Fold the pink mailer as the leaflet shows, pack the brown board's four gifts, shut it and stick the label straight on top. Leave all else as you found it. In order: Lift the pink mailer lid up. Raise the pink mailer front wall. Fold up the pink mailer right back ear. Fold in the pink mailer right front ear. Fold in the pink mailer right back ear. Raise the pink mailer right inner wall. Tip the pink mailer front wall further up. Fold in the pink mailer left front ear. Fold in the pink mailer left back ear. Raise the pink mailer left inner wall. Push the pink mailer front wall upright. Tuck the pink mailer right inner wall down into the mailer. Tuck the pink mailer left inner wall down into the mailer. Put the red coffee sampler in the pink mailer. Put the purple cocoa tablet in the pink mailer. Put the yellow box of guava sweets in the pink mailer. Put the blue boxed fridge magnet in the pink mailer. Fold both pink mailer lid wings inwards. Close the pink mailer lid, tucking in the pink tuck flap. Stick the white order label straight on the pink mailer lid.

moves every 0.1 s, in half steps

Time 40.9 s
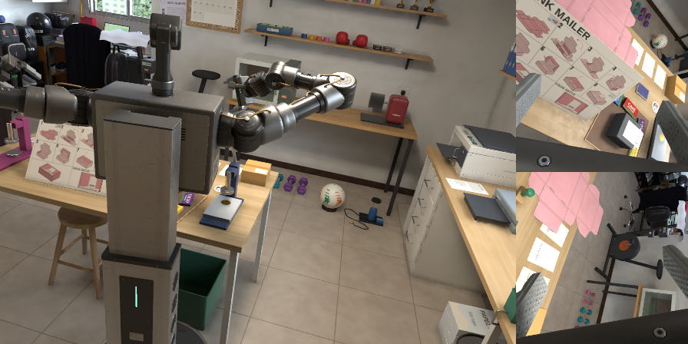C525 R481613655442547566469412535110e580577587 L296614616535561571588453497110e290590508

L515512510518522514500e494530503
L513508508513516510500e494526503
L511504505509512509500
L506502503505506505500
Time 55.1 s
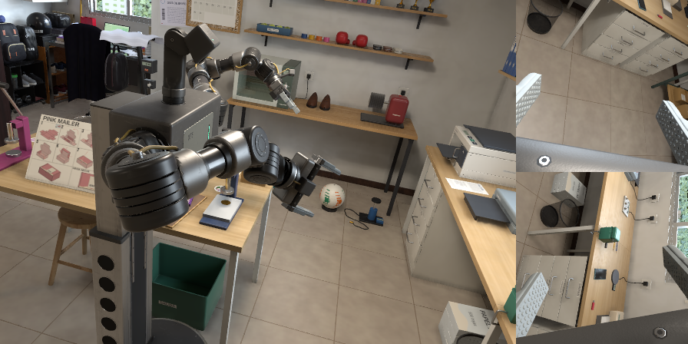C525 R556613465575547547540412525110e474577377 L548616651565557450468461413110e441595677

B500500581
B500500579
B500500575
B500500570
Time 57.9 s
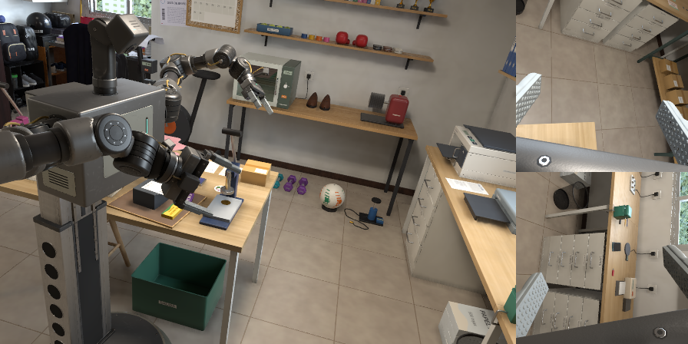C525 R491613445583547531544412517110e392577377 L521616629554557439452462421110e422595677

B469502440
B472502448
B477501457
R504500501 L500502502 B482501467
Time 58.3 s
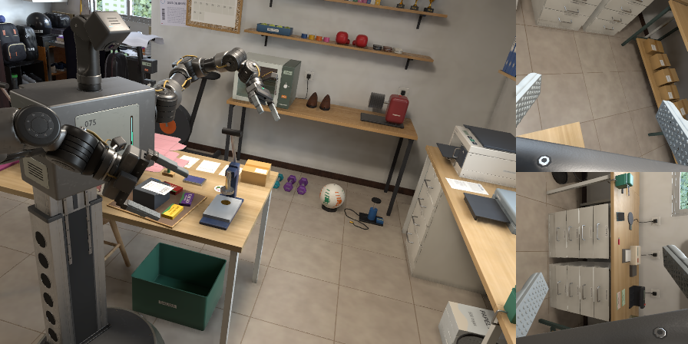C525 R465613436587547518546412509110e357577384 L524616613544557431440462430110e434595676

B488501478
L502500502 B494501488
R506502501 B501501496
B511501499
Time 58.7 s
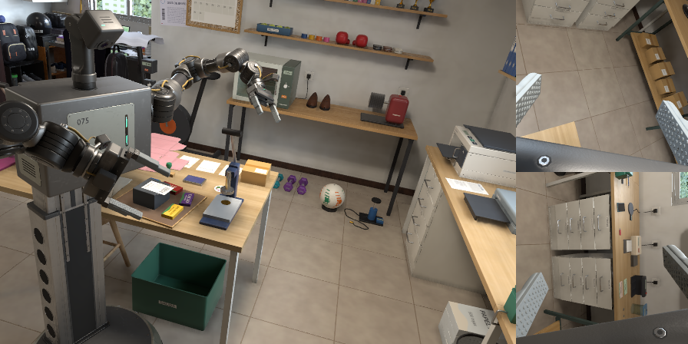C525 R459612435587547514546412508110e349577386 L524615609541557429437462433110e436595675

B522501499
B533500497
R505504493 B543500495
L505502493 B552500496
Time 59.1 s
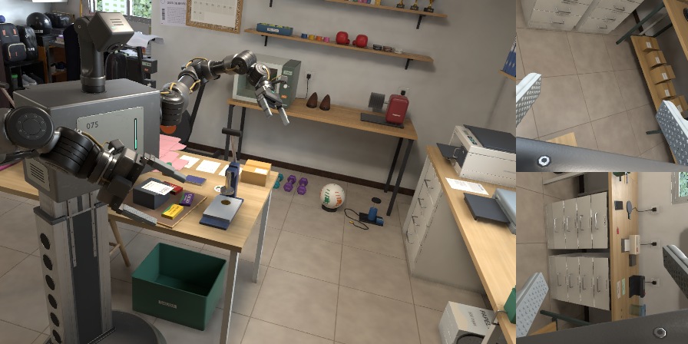C525 R469612428587547514546412508110e360577379 L534615602541557429437461433110e447595668

B558500498
B563500498
B568500498
B570500498
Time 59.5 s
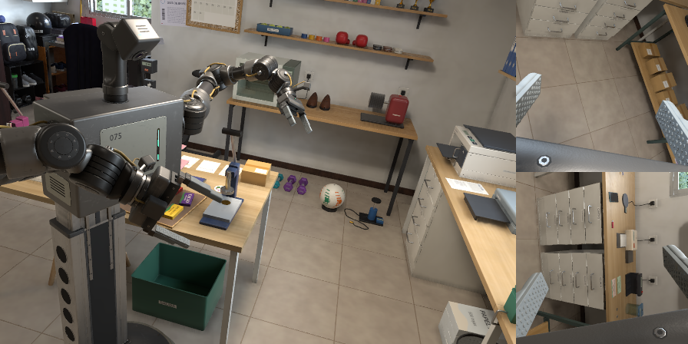C525 R491612412587547514546412508110e381577363 L556615586541557429437462433110e468595652

B568500498
B568500499
B563500499
B558500499
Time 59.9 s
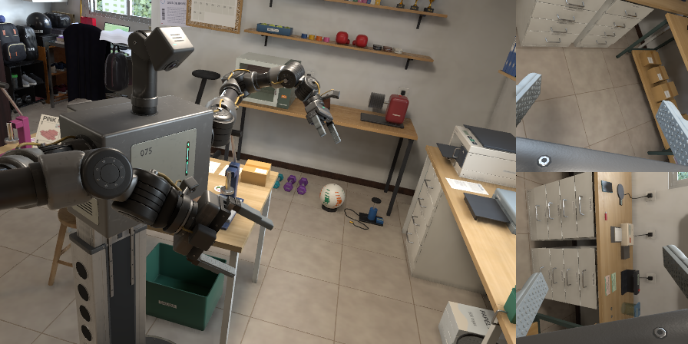C525 R514613395587547514546412508110e404577347 L579616569541558429437462433110e491595636

B551500499
B542500499
B532500499
B521500499
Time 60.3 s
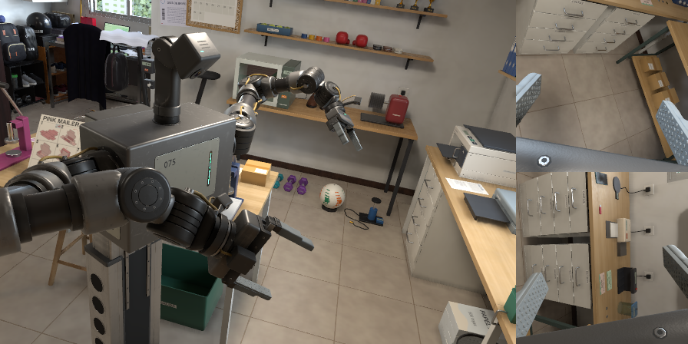C525 R528613385587547514547412507110e418577336 L594616559540558429437461433110e506595625

B511500499
B504500502
L495498505 B504500509
B509500516
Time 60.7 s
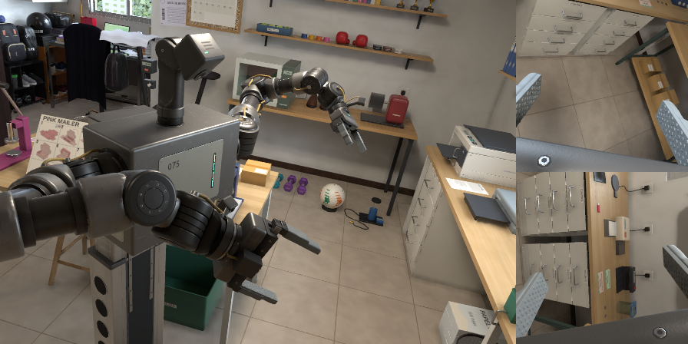C525 R530613382587547514546412507110e422577334 L597616556540558429437462433110e508595623

B514500521
R510504497 B519500525
L504502497 B523500530
B526500536
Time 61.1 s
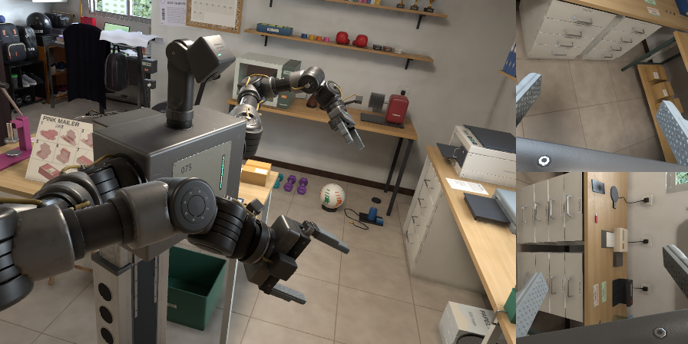C525 R545613385586547521546412511110e439577329 L597616564546558432442462428110e504595623

B530501542
B535501548
B539501551
R506502499 L506502499 B543502556
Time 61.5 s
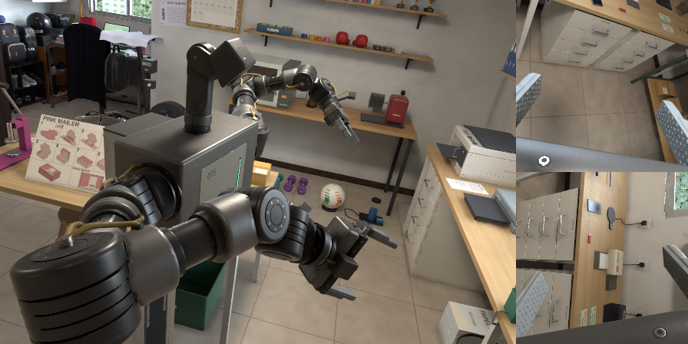C525 R569612392582547532544412517110e473577322 L597615576555557439452462421110e498595622

L504502499 B545502562
B549503567
L499500504 B552503570
B554503573
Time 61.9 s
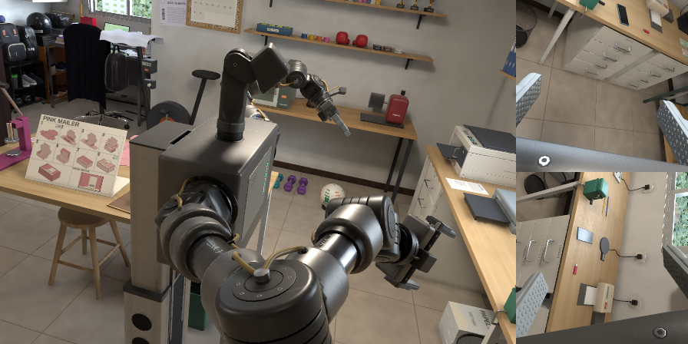C525 R603612407575547547540412525110e521577320 L595615593565557451468462413110e488595619

L502502502 B556504576
R502502502 B558504579
B561505581
B563505583
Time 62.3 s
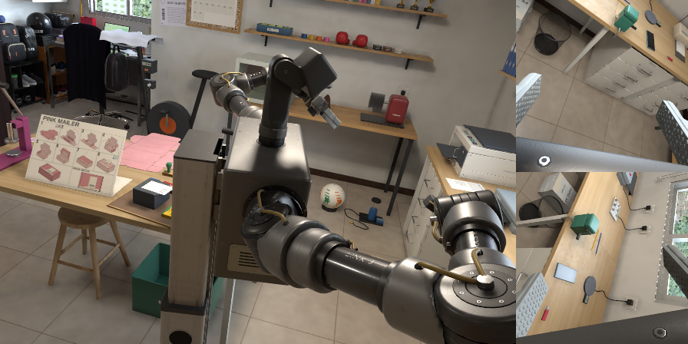C525 R639613433562547563533412533110e580577329 L588615612575557467489462408110e478595613

R503500504 B563505584
B564505585
B565505587
B565506587
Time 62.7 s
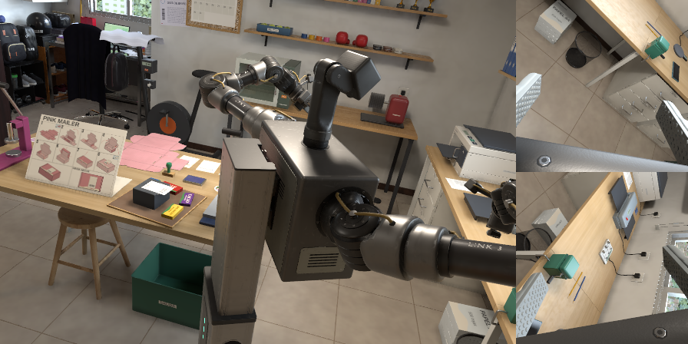C525 R671613470544547577523412541110e639577355 L576616631581558487512462409110e469595604

B566506588
B565506587
B565506586
B564506585
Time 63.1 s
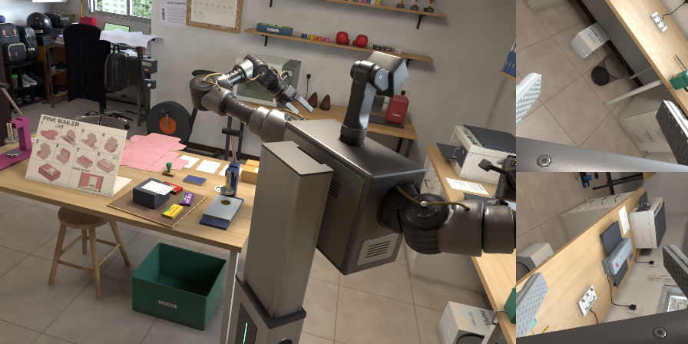C525 R692613516522547585512412545110e691577397 L558616646581558509536462415110e462595592

B562505581
B561505580
B560505580
B558505576
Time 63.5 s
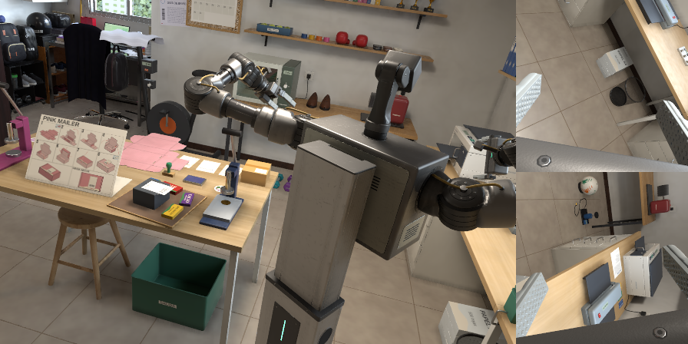C525 R700613562501547588501412547110e729577446 L539616656577558528556462426110e459595581

B555504572
B553504571
B550504567
B547504562
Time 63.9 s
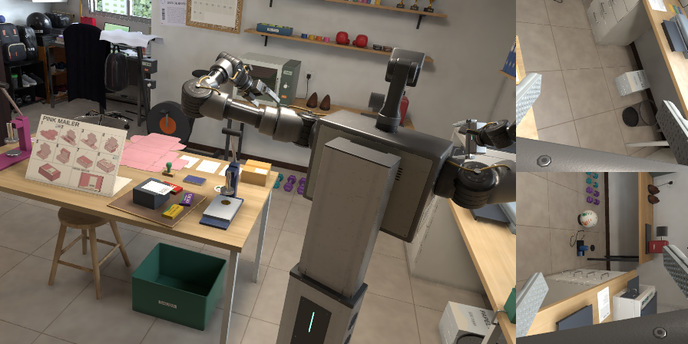C525 R698613603482547586491412546110e750577496 L521616661569558543570462440110e459595570

B544503557
L500500500 B540503551
B537502546
B533502541
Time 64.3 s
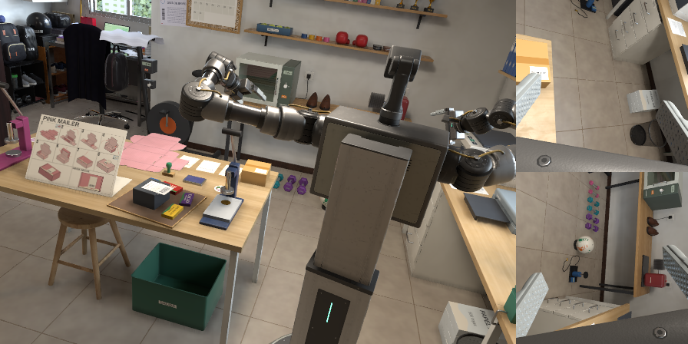C525 R690613634468547582483412544110e760577537 L506616662561558554579461452110e460595562

R501498496 B529502535
B525502530
B521501522
L502498498 B517501517
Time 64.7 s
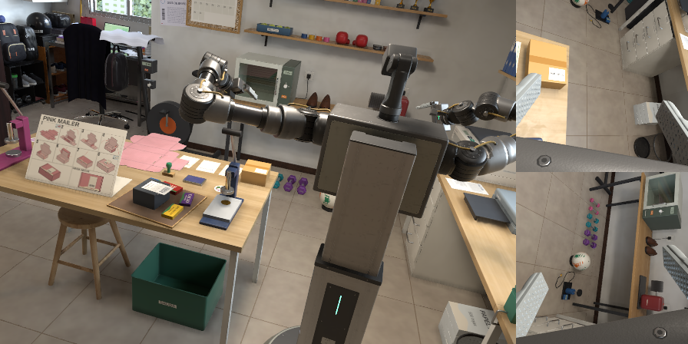C525 R683613653460547579479412542110e763577563 L497616662555558560583461460110e461595557

R502500498 L504498501 B512501513
L502498500 B507501509
hold
B503501502
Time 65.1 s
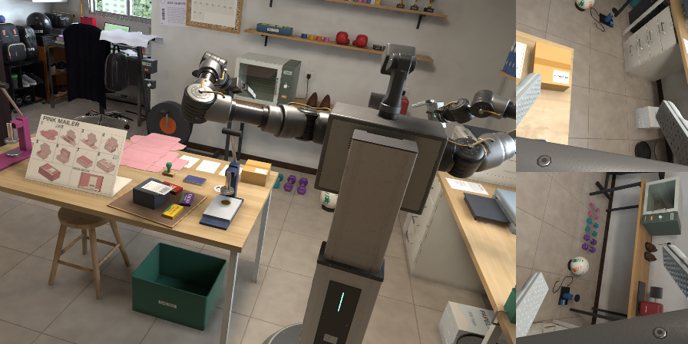C525 R682613658458547578478412541110e763577570 L496616663554558562584461462110e462595557

B509501503
B516501502
B523501497
B530500493
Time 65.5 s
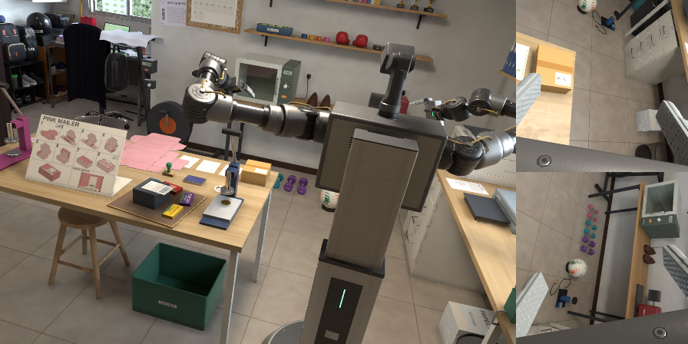C525 R681612664457547577477412541110e764577578 L495615665553557563585462464110e463595560

B538500490
B544500490
B549499490
B554499490
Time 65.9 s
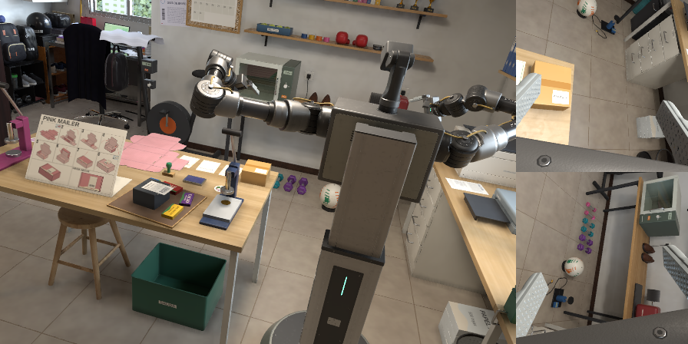C525 R686613681457547577477412541110e769577595 L500615683553557563585462464110e468595578

B558498491
B564498493
B566498494
B570498497
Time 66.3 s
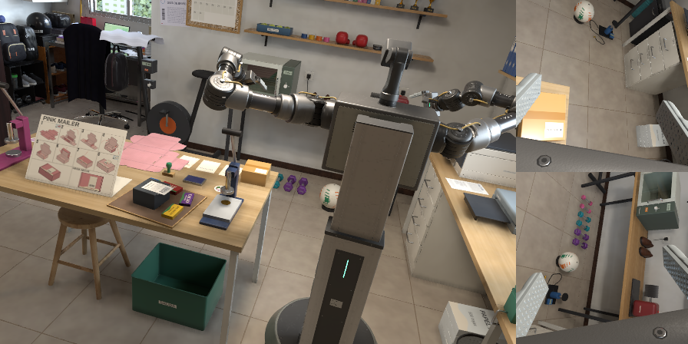C525 R695613706458547578478412541110e777577618 L509616710554557562584462463110e476595605

B573498497
B575498498
B575498500
B575499501
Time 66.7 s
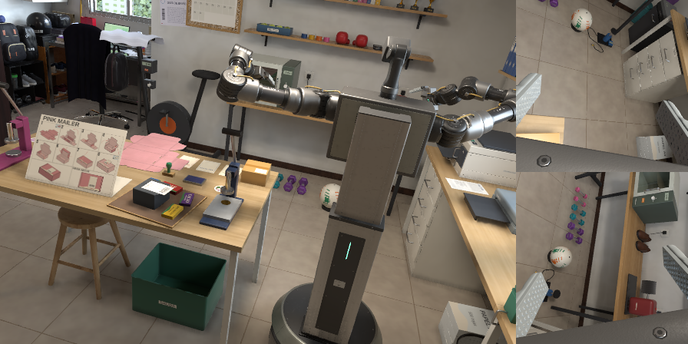C525 R706613735459547578478412542110e786577646 L519616741554558561584461462110e485595636

B575499501
B574499501
B571499500
B568499502
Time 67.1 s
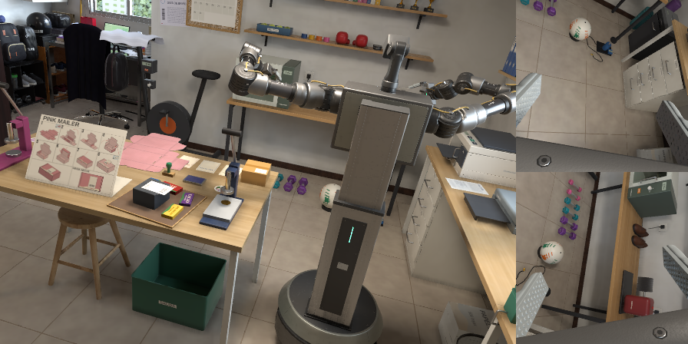C525 R715613765459547578478412542110e796577676 L529616771554558561584461462110e494595666

B565499501
B561499501
B556499501
B551500502
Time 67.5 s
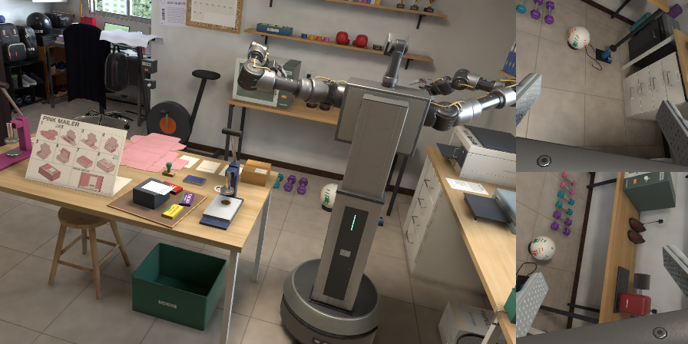C525 R724613789459547578478412542110e804577700 L537616797555558561584461461110e502595692

B546500502
B540500501
B533500499
B527500500
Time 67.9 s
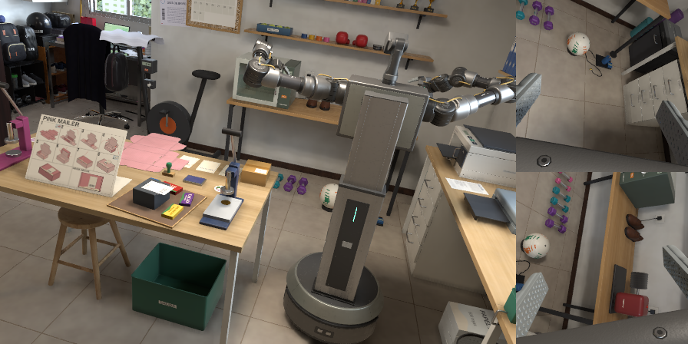C525 R728613806459547578478412542110e809577717 L542616813554558561584461462110e507595708

B520500500
B513500500
hold
hold
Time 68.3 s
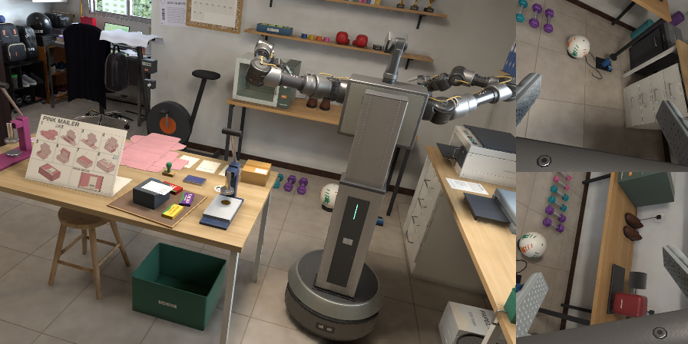C525 R730613813459547578478412542110e810577723 L544616819554558561584461462110e509595713

hold
hold
hold
hold
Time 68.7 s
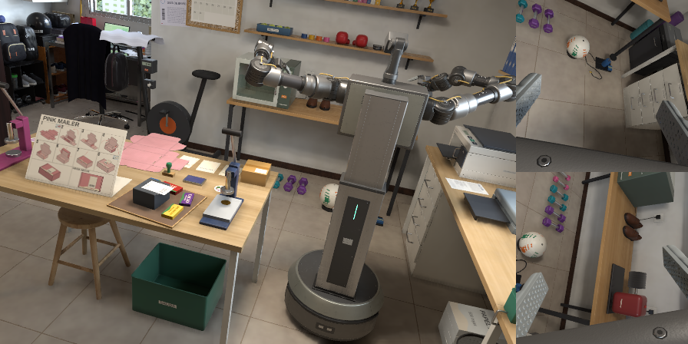C525 R730613812459547578478412541110e810577723 L544616818554557561584462462110e509595713

hold
hold
hold
B503500500
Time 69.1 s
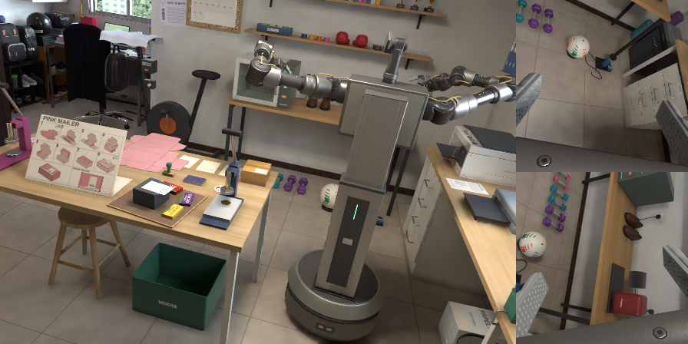C525 R730613811459547578478412542110e810577723 L544616818554557561584462462110e509595714

B514500500
B530500500
B544500501
B552500501
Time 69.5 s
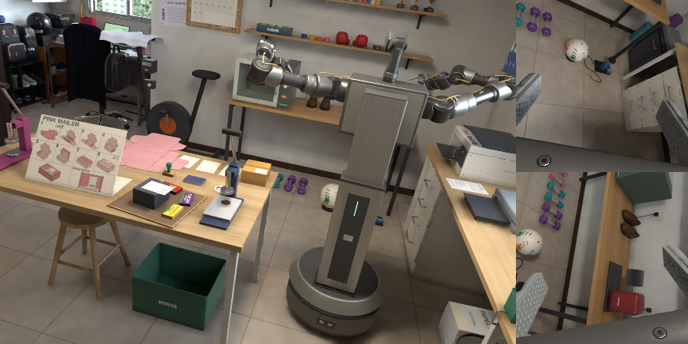C525 R733612820459547579478412541110e814577733 L547615828555557561584462461110e512595725

B554500501
B550500500
B538500500
B524500500
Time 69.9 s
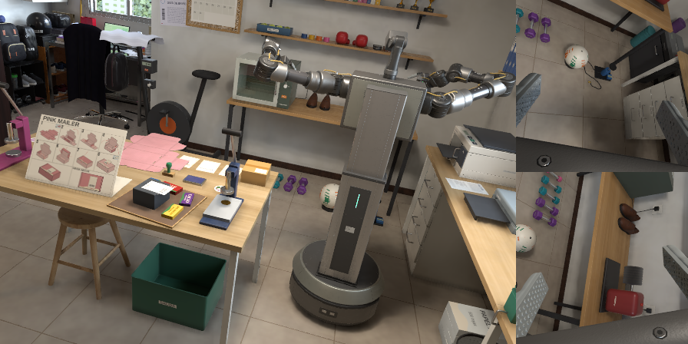C525 R740613842459547578478412542110e820577752 L554616850555558561584461461110e519595744

B509500501
B503500504
B505500508
B509500514
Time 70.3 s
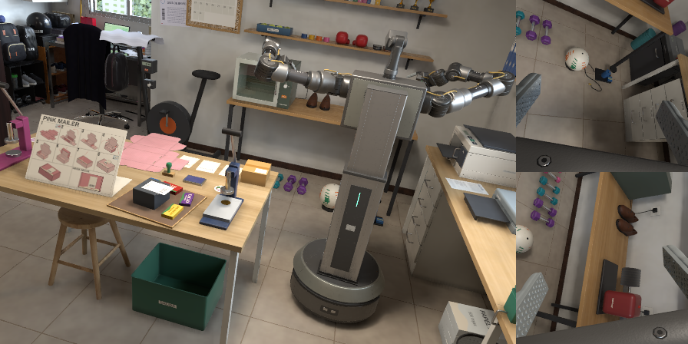C525 R739612844458547578478412541110e821577757 L553615849554557562584462462110e519595745

B513500520
R501504510 B517501526
B521501532
L497500496 B524501537
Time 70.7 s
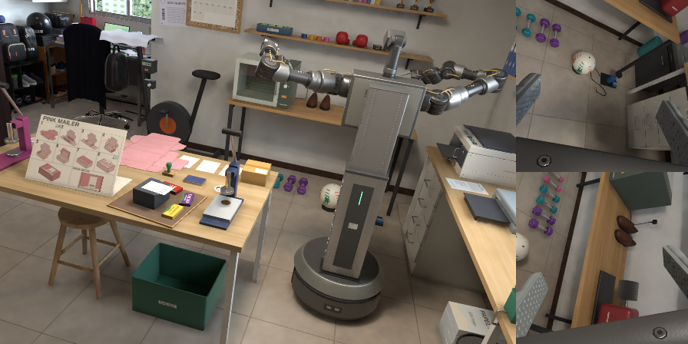C525 R733613857453547574475412540110e820577775 L547616848549558565587462469110e520595741

B527501541
L498500500 B530502546
B534502551
R499502504 B537502554
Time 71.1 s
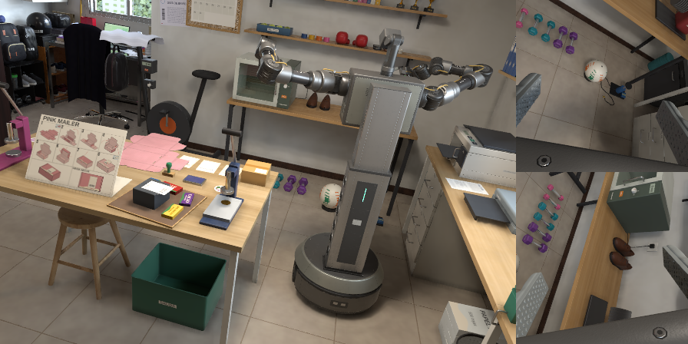C525 R718613876443547568470412536110e816577807 L535615842540557571590462480110e523595733

B540502558
L498502500 B541503563
R498500500 B544503567
B547503570
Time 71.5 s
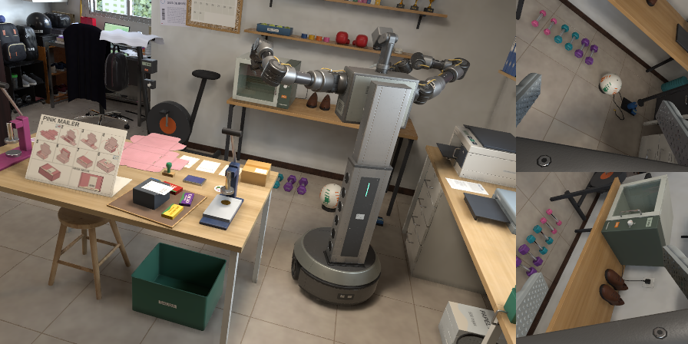C525 R694613900431547556464412530110e802577850 L520616833526557578592462498110e529595723

B548503571
B551504577
B552504579
B554505582
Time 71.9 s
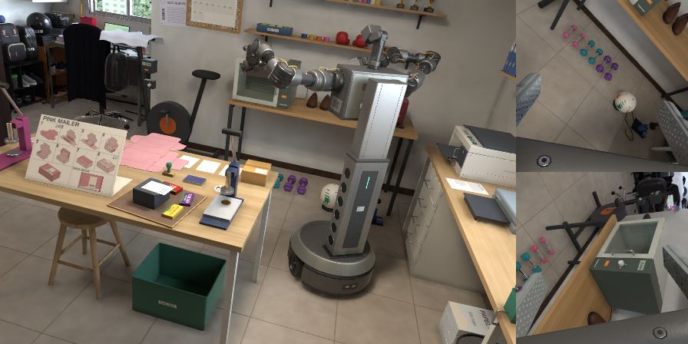C525 R659613923421547539458412521110e776577898 L505615818508558581591462518110e538595713

R496500499 B555505582
L497500496 B557505583
B558505585
B557505586
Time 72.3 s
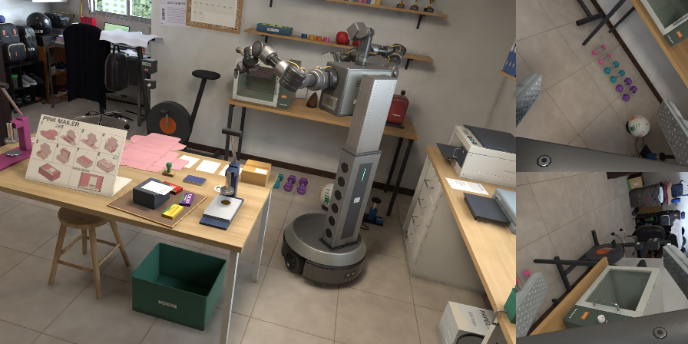C525 R616613938414547518454412510110e735577943 L492615798488558581583462540110e551595705

B558505587
B558505587
B558505587
B558506587
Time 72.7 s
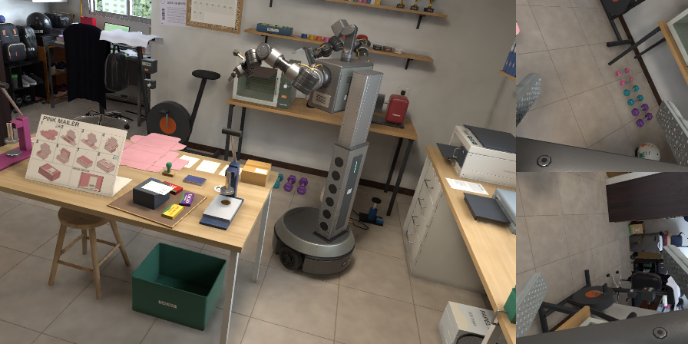C525 R568613941412547495453412498110e682577978 L485615775467558575570462560110e566595700

B558506588
B557505586
B556505582
R500498498 B555505581
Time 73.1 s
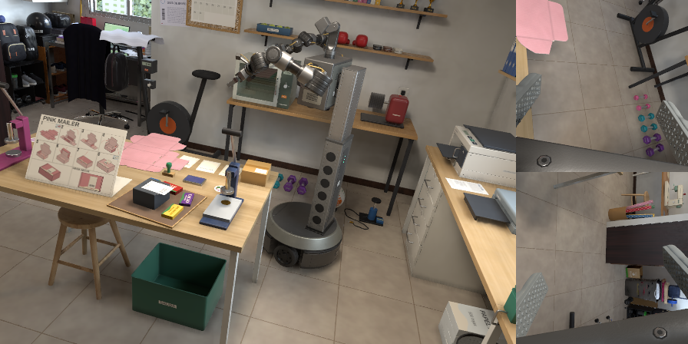C525 R521613933416547473455412486110e623577997 L483616751449558564552462576110e581595699

B554505581
B552505577
B550504574
B549504570
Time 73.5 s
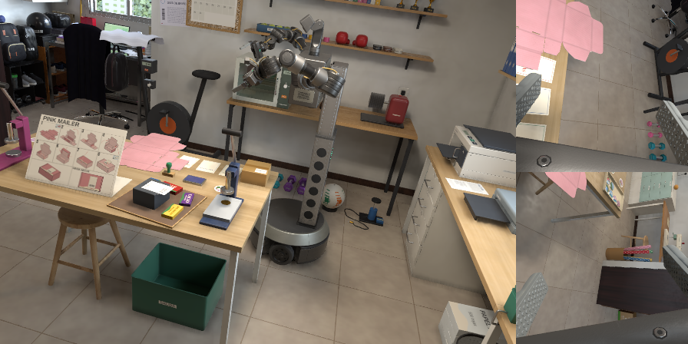C525 R481613914425547453460412475110e564577999 L489616728435558550532462586110e596595701

L500500500 B546504566
B545504565
B541503558
B539503553
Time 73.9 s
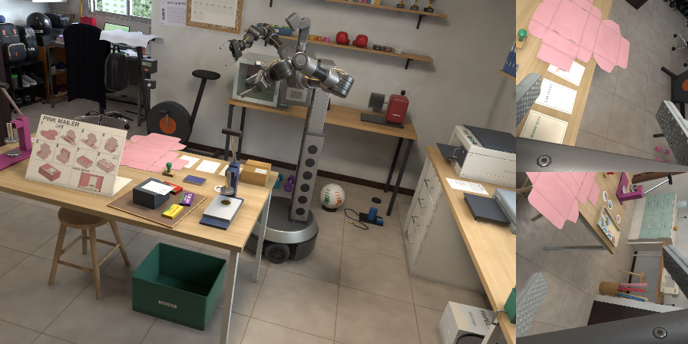C525 R451613891436547439466412468110e515577993 L497616710426558536514462591110e607595706

R504498501 L502500500 B536502549
B533502546
B530502541
B527501537
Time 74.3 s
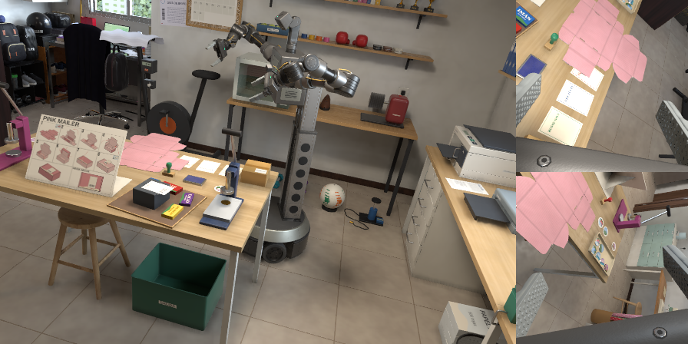C525 R433613870446547430471412463110e480577980 L506616698422558524500462592110e615595711

R500500500 L500500500 B524501529
B520501525
B517501523
L500498502 B513501517
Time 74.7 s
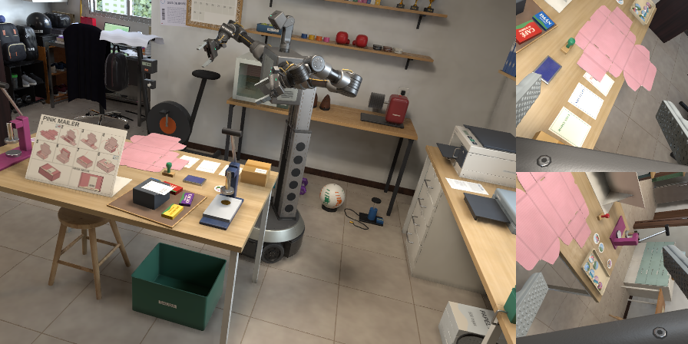C525 R423613856453547426475412460110e460577970 L510616692420558517492461592110e618595714

R504498503 L500498502 B511501514
B507500510
hold
B505500503
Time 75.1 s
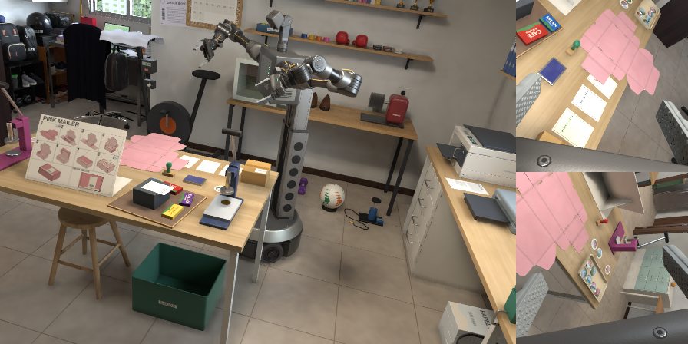C525 R419613852455547424476412460110e454577967 L511616690420558515489461592110e618595715

B516500502
B531500500
B544500495
B554500493
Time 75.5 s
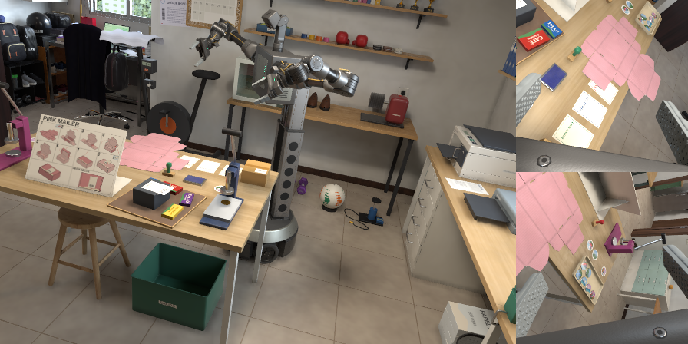C525 R410612848456547424477412459110e441577963 L504615687419557513488462591110e610595713

B560499493
B561499492
B560499494
B554499496
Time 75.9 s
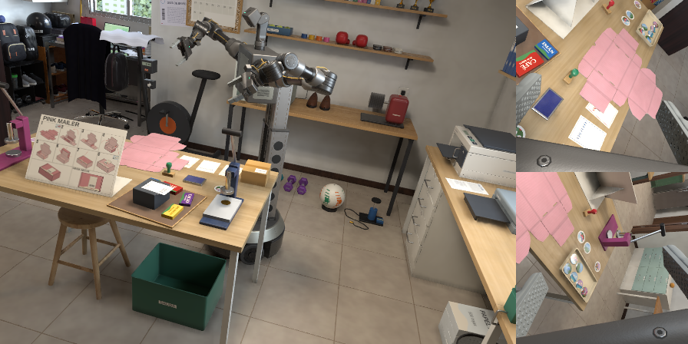C525 R384613842455547424476412459110e417577957 L477616680419558514488462592110e584595706

B544499496
B531499496
B516499497
hold
